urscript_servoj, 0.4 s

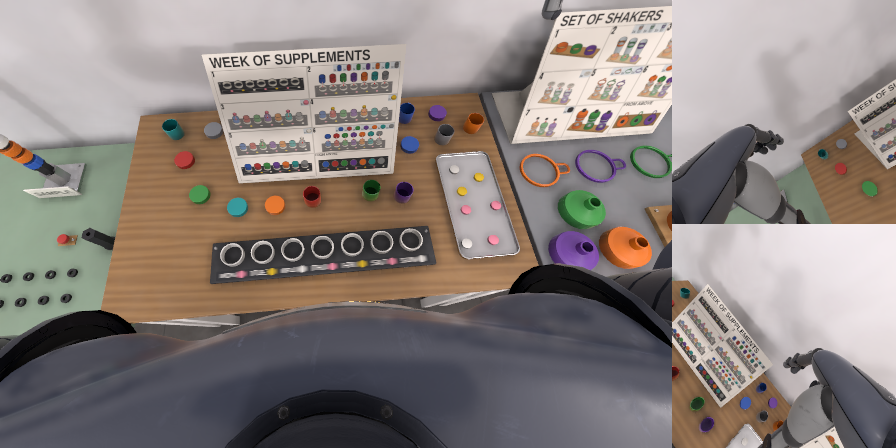R joints 94 62 -52 123 88 -97 42, 440 -230 495, 1 0 -100, 95 30 0, 96, tips 15 -12 123, 23 106 124, 6 106 125, -10 40 66, -21 39 60. L joints 95 75 -52 107 85 -99 29, 467 393 518, 0 0 -100, -100 0 0, 96, tips 15 12 123, 21 -106 124, 4 -106 125, -13 -107 122, -28 -104 102. Torso joints 809. Base. Head -6 69. Camera 106 -5 674, 36 -4 -93, -10 -100 0
servoj([1.6436, 1.0806, -0.9076, 2.1415, 1.5435, -1.6924, 0.7320]) # right
rq_move(0) # right
set_thumb([0.015, -0.012, 0.123]) # right
set_index([0.023, 0.106, 0.124]) # right
set_middle([0.006, 0.106, 0.125]) # right
set_ring([-0.010, 0.040, 0.066]) # right
set_little([-0.021, 0.039, 0.060]) # right
servoj([1.6626, 1.3143, -0.9155, 1.8748, 1.4763, -1.7215, 0.5103]) # left
rq_move(0) # left
set_thumb([0.015, 0.012, 0.123]) # left
set_index([0.021, -0.106, 0.124]) # left
set_middle([0.004, -0.106, 0.125]) # left
set_ring([-0.013, -0.107, 0.122]) # left
set_little([-0.028, -0.104, 0.102]) # left
set_torso([0.809])
set_base([0.000, 0.000, 0.0000])
set_head([-0.0985, 1.2001])

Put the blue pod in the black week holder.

servoj([1.6152, 1.0954, -0.9125, 2.1547, 1.5326, -1.6714, 0.7298]) # right
rq_move(12) # right
set_thumb([0.015, -0.005, 0.124]) # right
set_index([0.023, 0.095, 0.125]) # right
set_middle([0.006, 0.098, 0.125]) # right
servoj([1.6633, 1.3134, -0.9153, 1.8756, 1.4761, -1.7225, 0.5113]) # left
set_base([0.000, 0.000, -0.0002])
set_head([-0.0977, 1.1987])
